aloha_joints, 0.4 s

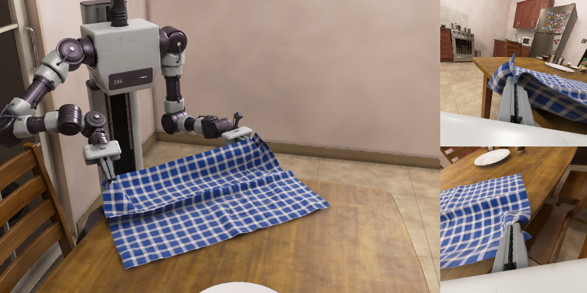R joints 34 54 -45 130 -40 -73 -77, 557 -257 70, 85 -8 -53, -6 -100 4, 3. L joints -2 -2 14 111 -13 -15 0, 600 260 75, 100 2 5, 2 -100 -5, 3. Torso joints 604. Camera 1792 -636 813, -76 48 -44, 53 85 0
[-0.040, -0.041, 0.239, 1.941, -0.233, -0.264, -0.006, 0.02, 0.589, 0.942, -0.793, 2.263, -0.703, -1.277, -1.344, 0.03, 0.604]

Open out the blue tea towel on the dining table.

[-0.094, -0.020, 0.257, 1.928, -0.259, -0.183, 0.021, 0.05, 0.387, 0.942, -0.910, 2.305, 0.321, -1.264, -2.259, 0.05, 0.604]
